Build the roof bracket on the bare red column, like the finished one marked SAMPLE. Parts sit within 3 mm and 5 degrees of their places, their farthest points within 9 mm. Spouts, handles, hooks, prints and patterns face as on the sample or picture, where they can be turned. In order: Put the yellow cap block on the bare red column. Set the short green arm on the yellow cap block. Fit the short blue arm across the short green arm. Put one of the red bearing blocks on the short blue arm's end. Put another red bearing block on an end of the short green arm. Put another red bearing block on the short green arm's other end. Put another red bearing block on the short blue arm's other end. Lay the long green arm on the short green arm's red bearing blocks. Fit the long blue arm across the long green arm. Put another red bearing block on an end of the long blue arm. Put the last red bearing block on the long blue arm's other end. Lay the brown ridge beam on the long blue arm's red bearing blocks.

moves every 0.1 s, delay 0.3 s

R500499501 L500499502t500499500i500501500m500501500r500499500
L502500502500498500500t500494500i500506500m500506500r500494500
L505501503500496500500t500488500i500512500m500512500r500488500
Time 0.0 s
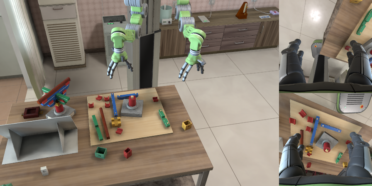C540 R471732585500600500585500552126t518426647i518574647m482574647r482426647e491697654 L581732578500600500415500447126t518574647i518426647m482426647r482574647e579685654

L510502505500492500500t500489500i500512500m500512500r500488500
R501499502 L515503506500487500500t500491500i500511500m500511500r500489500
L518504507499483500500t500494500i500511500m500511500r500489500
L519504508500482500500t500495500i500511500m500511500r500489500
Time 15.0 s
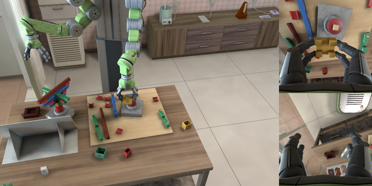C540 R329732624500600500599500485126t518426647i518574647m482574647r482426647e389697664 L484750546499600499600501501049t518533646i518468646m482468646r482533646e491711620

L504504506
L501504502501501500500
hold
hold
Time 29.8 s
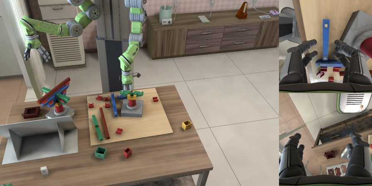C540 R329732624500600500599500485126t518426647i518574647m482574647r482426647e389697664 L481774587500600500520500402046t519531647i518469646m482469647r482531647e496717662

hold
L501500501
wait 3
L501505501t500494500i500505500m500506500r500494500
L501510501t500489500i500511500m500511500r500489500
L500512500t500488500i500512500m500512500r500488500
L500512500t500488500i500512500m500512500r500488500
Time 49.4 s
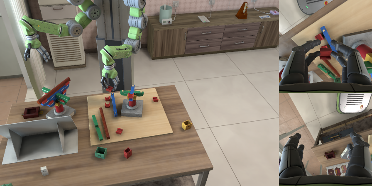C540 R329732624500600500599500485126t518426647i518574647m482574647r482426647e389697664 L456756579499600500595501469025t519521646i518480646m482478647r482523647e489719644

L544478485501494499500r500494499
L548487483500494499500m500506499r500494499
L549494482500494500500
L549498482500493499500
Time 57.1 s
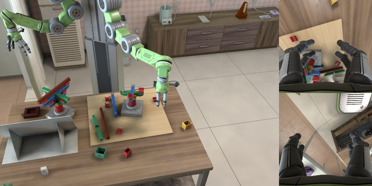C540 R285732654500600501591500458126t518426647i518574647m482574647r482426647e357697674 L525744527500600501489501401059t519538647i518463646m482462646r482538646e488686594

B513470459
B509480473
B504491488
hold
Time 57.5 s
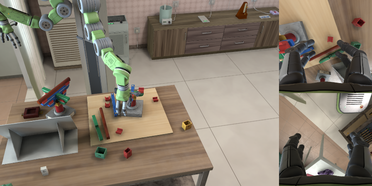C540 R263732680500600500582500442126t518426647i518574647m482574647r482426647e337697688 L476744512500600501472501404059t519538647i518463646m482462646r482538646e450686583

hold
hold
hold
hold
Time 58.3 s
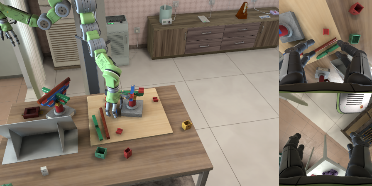C540 R260732685500600500580500439126t518426647i518574647m482574647r482426647e331697692 L467744510500600501468501405059t519538647i518463646m482462646r482538646e439686581

L501506501
L500513501
L499523501
L499532501
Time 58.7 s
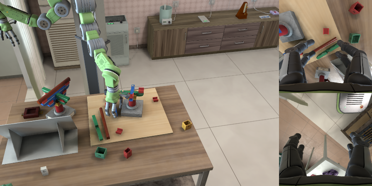C540 R260732685500600500580500439126t518426647i518574647m482574647r482426647e331697692 L467745510500600501468501405059t519538647i518463646m482462646r482538646e439686581

L500539501
L501541501
L501537501
L501529501498500500500
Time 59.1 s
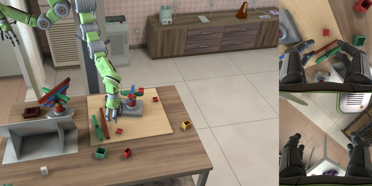C540 R260732685500600500580500439126t518426647i518574647m482574647r482426647e331697692 L467755510500600501468501405059t519538647i518463646m482462646r482538646e439690581

L500518502
L500509502
L500504501
L500502501
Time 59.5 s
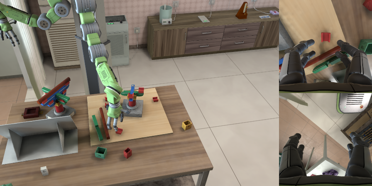C540 R260732685500600500580500439126t518426647i518574647m482574647r482426647e331697692 L467772510499600501468500405059t519538647i518463646m482462646r482538646e440695580

hold
hold
hold
L499506501t500494500i500505500m500505500r500495500
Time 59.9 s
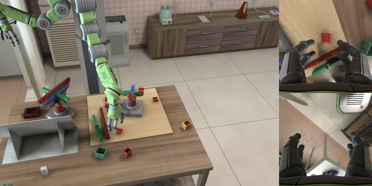C540 R260732685500600500580500439126t518426647i518574647m482574647r482426647e331697692 L467774510500600500468500405059t519538647i518463646m482462646r482538646e440696580

L499513501t500489500i500511500m500511500r500489500
L499517501t500488500i500512500m500512500r500488500
L499517501500500499500t500488500i500512500m500512500r500488500
L499512501t500497499i500504499m500505499r500495499
L499507501t500489496i500516495m500516495r500484495
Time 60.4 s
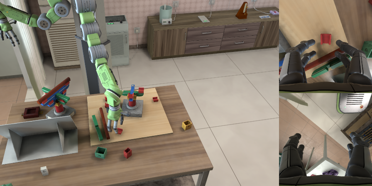C540 R260732685500600500580500439126t518426647i518574647m482574647r482426647e331697692 L467777510500600500468500405051t519533647i518466646m482466647r482534647e440696580

L499502501t500498500i500503500m500503500r500497500
Lt500494499i500507499m500507499r500493499
Lt500487496i500518494m500513496r500487496
Lt500482493i500526489m500521490r500479490
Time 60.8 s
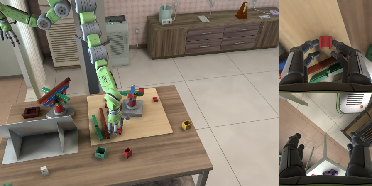C540 R260732685500600500580500439126t518426647i518574647m482574647r482426647e331697692 L467783510500600500468501405030t519523646i518477645m482478645r482522645e440697578

Lt500485495i500522492m500514494r500486494
Lt500486496i500519494m500504499r500496499
Lt500489497i500516496m500499502r500501502
Lt500491498i500513497m500496502r500504502
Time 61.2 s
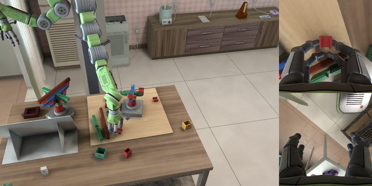C540 R260732685500600500580500439126t518426647i518574647m482574647r482426647e331697692 L467783510501600500468500405027t519521646i518479645m482493641r482507641e440697578

L500499502t500495499i500508498m500493503r500507503
L500494503t500496499i500506499m500492503r500508503
L501486505t500496499i500505499m500492503r500508503
L502476514500498500500t500497499i500504499m500494502r500506502
L502469524500497500500t500498499i500503499m500495501r500505501
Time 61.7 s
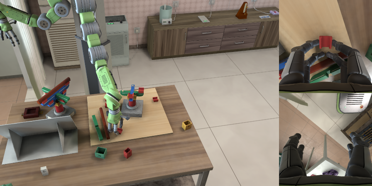C540 R260732685500600500580500439126t518426647i518574647m482574647r482426647e331697692 L467783510501600500468500405028t519522647i518478646m482489643r482511643e440697579

L502466533500496500500
L502464538500495500500
L503464539501495500500t500496499i500506498m500502499r500498499
L504465539501495500500t500493498i500510497m500505498r500495498
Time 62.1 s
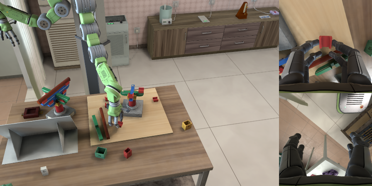C540 R260732685500600500580500439126t518426647i518574647m482574647r482426647e331697692 L467772517501600500471500404029t519522647i518477647m482482646r482518646e438699586

L503466538501495501500t500492498i500511497m500507498r500493498
L503466539501494501500
L504466540502494500500i500510498m500502500r500498500
L504468540502495500500t500495499i500508498m500499501r500501501
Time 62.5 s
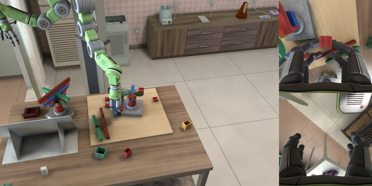C540 R260732685500600500580500439126t518426647i518574647m482574647r482426647e331697692 L469757534501600499479499402028t519522646i518478646m482484645r482516645e434701602

L503476538501495501500t500496499i500506498m500496501r500504501
L503485534501495501500t500497499i500505498m500495501r500505501
L502495523501497500500t500497499i500504499m500495501r500505501
L501502512t500498499i500503499
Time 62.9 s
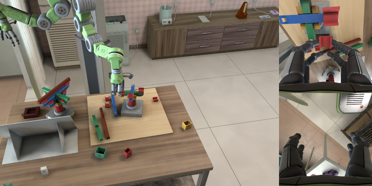C540 R260732685500600500580500439126t518426647i518574647m482574647r482426647e331697692 L470743551501600499487499401028t519521647i518477647m482486644r482514644e430697614

L501504505501499500500t500497499i500504499
L501503501t500496499i500507499m500502500r500498500
L501501500501500500500t500494498i500509498m500504499r500496499
Lt500493498i500510497m500505498r500495498
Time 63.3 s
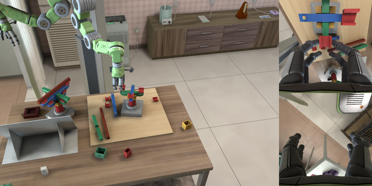C540 R260732685500600500580500439126t518426647i518574647m482574647r482426647e331697692 L470741559501600499490499400029t519522647i518477646m482482645r482518645e427696621

Lt500494498i500508497m500503499r500497499
Lt500495499i500507498m500500501r500500501
L500500501t500496499i500506499m500498501r500502501
L500503501i500505499
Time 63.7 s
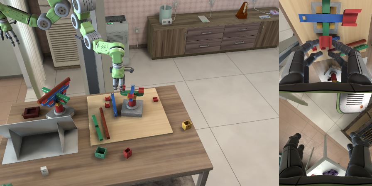C540 R260732685500600500580500439126t518426647i518574647m482574647r482426647e331697692 L471741559501600500491500400028t519522646i518478646m482485644r482515644e428696620

L500505500t500497499i500504499m500497500r500503500
L500506500500499500500i500504499m500497501r500503501
L500506501i500503499m500497501r500503501
Li500505499m500499500r500501500
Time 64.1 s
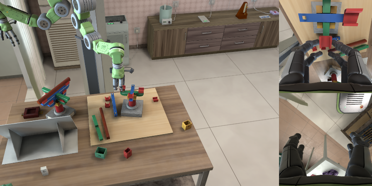C540 R260732685500600500580500439126t518426647i518574647m482574647r482426647e331697692 L471742559501600501491501400029t519522647i518477647m482484645r482516645e428697621

Lt500496499m500501499r500499499
Li500507498m500502499r500498499
Lt500495499i500508498m500503500r500497500
Lm500503500r500497500
hold
Lt500496499i500505499m500501500r500499500
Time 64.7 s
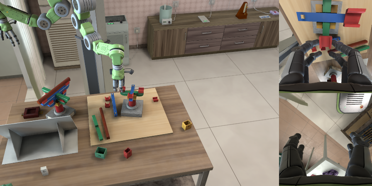C540 R260732685500600500580500439126t518426647i518574647m482574647r482426647e331697692 L471744559501600500491501400028t519522647i518478647m482483645r482517645e427698621

Lt500499500i500502500m500499500r500501500
L501500500t500501500i500499500m500498500r500502500
Lt500501500i500499500m500497500r500503500
L501498501t500502500i500498500m500497500r500503500
L501493501t500503500i500497500m500496500r500504500
L502486501t500506500i500494500m500492501r500508501
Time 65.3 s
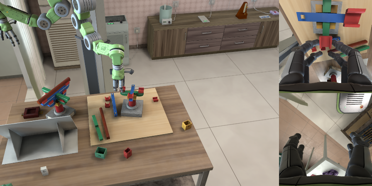C540 R260732685500600500580500439126t518426647i518574647m482574647r482426647e331697692 L471744559501600501492501400030t519523647i518477647m482484645r482516645e427698621

L511478504500499501500t500510500i500489500m500486501r500514501
L522474509500497501500t500512500i500487500m500483501r500517501
L535483513500496500500i500491500
L545496516500495500500
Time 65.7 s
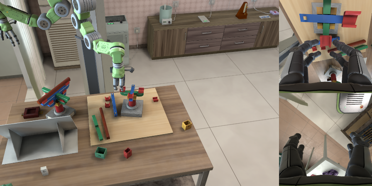C540 R260732685500600500580500439126t518426647i518574647m482574647r482426647e331697692 L472740559501600501492501400039t519528647i518473647m482478646r482522646e428696620

L549502517500494500500
L549504517500493499500m500498500r500502500
L547508517500494499500
L546512516500494499500
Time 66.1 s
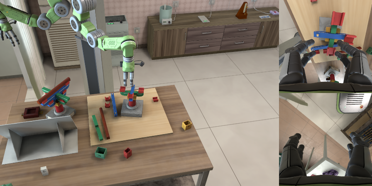C540 R260732685500600500580500439126t518426647i518574647m482574647r482426647e331697692 L488734565500600500499500400060t519538647i518462647m482463646r482537646e434691617

L542520515500494499500
L537529514500495499500
L531537512500496499500
L527541510500497499500
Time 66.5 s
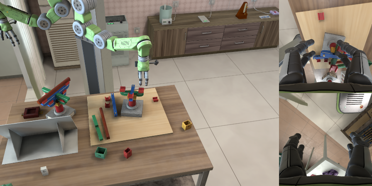C540 R260732685500600500580500439126t518426647i518574647m482574647r482426647e331697692 L509739572499600501508501400060t519538647i518462647m482462646r482538646e445691614

L525543508499497499500
L524543508499497498500
L520539508499497498500
L517533506
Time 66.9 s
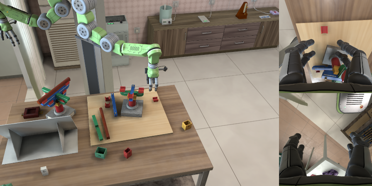C540 R260732685500600500580500439126t518426647i518574647m482574647r482426647e331697692 L522755577499600501514501401060t519538647i518462647m482462646r482538646e454696613

L511522504500498499500
L506512503
L503506501
L501503501
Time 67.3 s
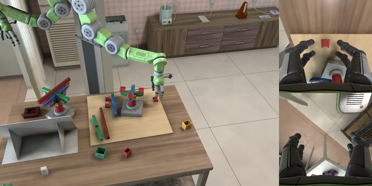C540 R260732685500600500580500439126t518426647i518574647m482574647r482426647e331697692 L531771580499600500518501402060t519538647i518462647m482462646r482538646e462699613

hold
hold
hold
hold
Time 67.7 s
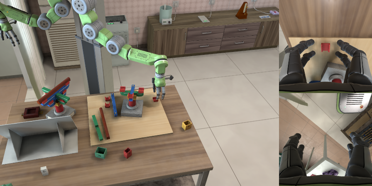C540 R260732685500600500580500439126t518426647i518574647m482574647r482426647e331697692 L533774581500600501519501402060t519538647i518462647m482462646r482538646e464699612

hold
L499499499
hold
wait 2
L499507500t500494499i500506499m500505500r500495500
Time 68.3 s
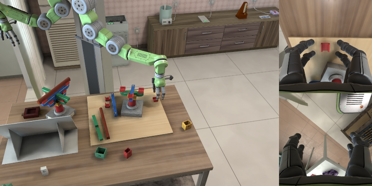C540 R260732685500600500580500439126t518426647i518574647m482574647r482426647e331697692 L532774580500600500519500402060t519538647i518462647m482462646r482538646e463700612

L499514500t500488499i500511499m500511500r500489500
L499518501t500488500i500512500m500512500r500488500
L500517501t500488500i500511500m500512500r500488500
L499513500t500497499i500504499m500504499r500496499
L499507500t500489496i500516495m500516495r500484495
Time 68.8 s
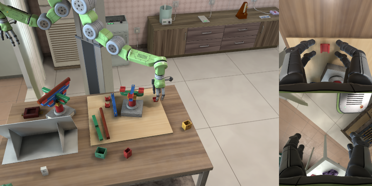C540 R260732685500600500580500439126t518426647i518574647m482574647r482426647e331697692 L532777580500600501519501402050t519533646i518467646m482466646r482534646e464700612

L500503501t500498500i500503500m500503500r500497500
Lt500495499i500507498m500508498r500492498
Lt500490497i500515495m500520493r500480493
Lt500484493i500523490m500528488r500472488
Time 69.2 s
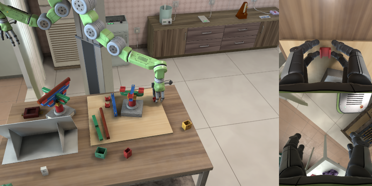C540 R260732685500600500580500439126t518426647i518574647m482574647r482426647e331697692 L532783580500600501519501402028t519522645i518478645m482477645r482523645e465701611

Lt500490496i500515494m500523491r500477491
Lt500511505i500485507m500500502r500500502
hold
hold
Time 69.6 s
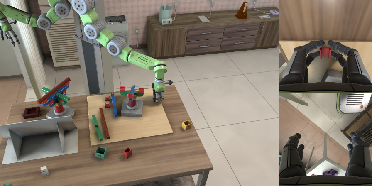C540 R260732685500600500580500439126t518426647i518574647m482574647r482426647e331697692 L532783580500600500519500402000t519510642i518494640m482479645r482521645e465701611

L497493500500498500500r500498500
L495484500500496500500i500498500m500503500r500497500
L491476500500492499500
L485472499500487500500r500496499
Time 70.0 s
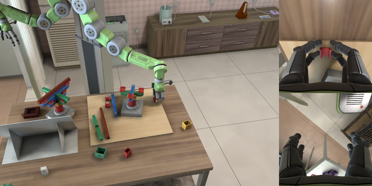C540 R260732685500600500580500439126t518426647i518574647m482574647r482426647e331697692 L532783580500600500519500402022t519520646i518481647m482477647r482523647e465701611

L480471499500483500500m500504499
L479472498500481500500
L479473498500481501500m500504498r500496499
L479473498500481501500m500505498r500495499
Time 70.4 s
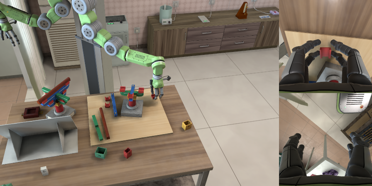C540 R260732685500600500580500439126t518426647i518574647m482574647r482426647e331697692 L529776580500600500528500404025t519521647i518480647m482477648r482523648e459702613

L479474498500482501500r500495498
L479473498500481501500m500505498
L479473498501481500500
L479473498501481500500r500494498
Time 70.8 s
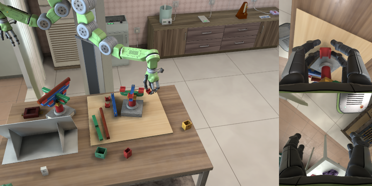C540 R260732685500600500580500439126t518426647i518574647m482574647r482426647e331697692 L519762579501600500556499417025t519521647i518479647m482478647r482522647e451703615

L479475498500481501500m500506498
L479478498500482501500
L479481498500482501500
L479484498500481501500r500494498
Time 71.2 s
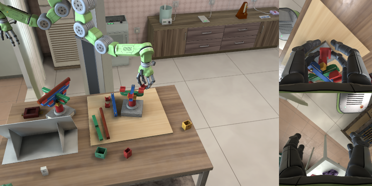C540 R260732685500600500580500439126t518426647i518574647m482574647r482426647e331697692 L510751578501600500577499437025t519521647i518479647m482478647r482522647e445702617

L479489498501481501500m500507498r500493498
L480493499501482501500
L482496499500483501500e489499505
L484499499500485500500e490499505
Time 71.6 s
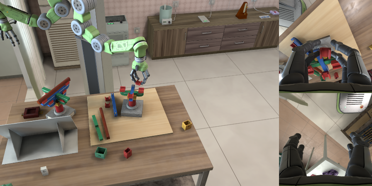C540 R260732685500600500580500439126t518426647i518574647m482574647r482426647e331697692 L501742577501600500592499461025t519521647i518479647m482478646r482522647e439700619

L489502499500490500500m500508498e493501503
L494504500500495501500r500492498
L498503500
L500502500
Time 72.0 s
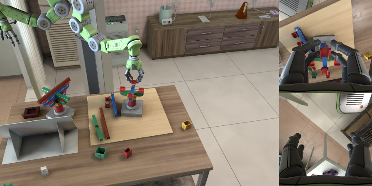C540 R260732685500600500580500439126t518426647i518574647m482574647r482426647e331696692 L493740576501600501599499486025t519521647i518479647m482478646r482522647e434700621

L500501500500500500500m500509499
hold
L500500501r500491498
hold
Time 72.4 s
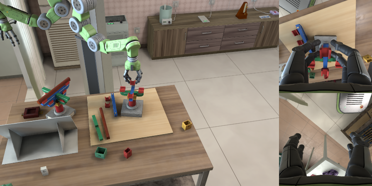C540 R260732685500600500580500439126t518426647i518574647m482574647r482426647e331697692 L491742576500600501600500490025t519521647i518479647m482478646r482522647e433701621

Lm500509497
hold
hold
L501500501m500509497r500490498
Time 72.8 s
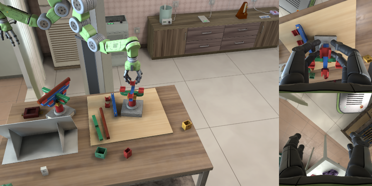C540 R260732685500600500580500439126t518426647i518574647m482574647r482426647e331697692 L491742576500600501600500491025t519521647i518479647m482478648r482522647e433701621

hold
Lm500509496r500490497
Lm500510496r500489497
hold
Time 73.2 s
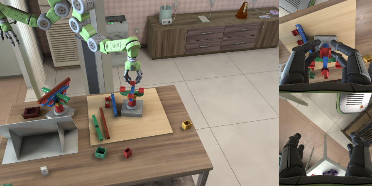C540 R260732685500600500580500439126t518426647i518574647m482574647r482426647e331697692 L491742576500600501600500490025t519521647i518479647m482478647r482522647e433701621

hold
L500501500r500489496
L500504500
L500506500
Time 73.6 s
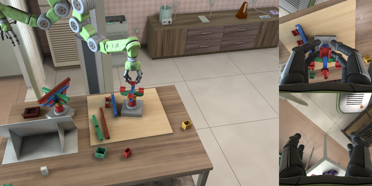C540 R260732685500600500580500439126t518426647i518574647m482574647r482426647e331697692 L491742576500600501600500490025t519521647i518479647m482478646r482522647e433701621

L500506500r500489496
L500504500m500511497
L500502501
Lr500489496
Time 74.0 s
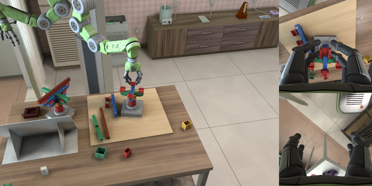C540 R260732685500600500580500439126t518426647i518574647m482574647r482426647e331697692 L491743576500600501600500491025t519521647i518479647m482478646r482522647e433702621

hold
hold
L500499500t500504500i500496500m500508497r500492497
Lt500509500i500491500m500502498r500499498
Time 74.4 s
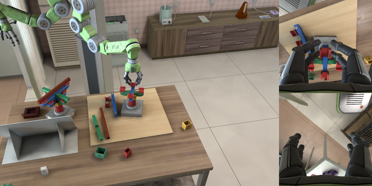C540 R260732685500600500580500439126t518426647i518574647m482574647r482426647e331697692 L491745576500600501600500490025t519521647i518479647m482478647r482521646e433703622

Lt500510500i500490500m500498498r500502498
L500498501m500497499r500503499
L500492501i500496500m500496500r500504500
L500485500m500494501r500506501
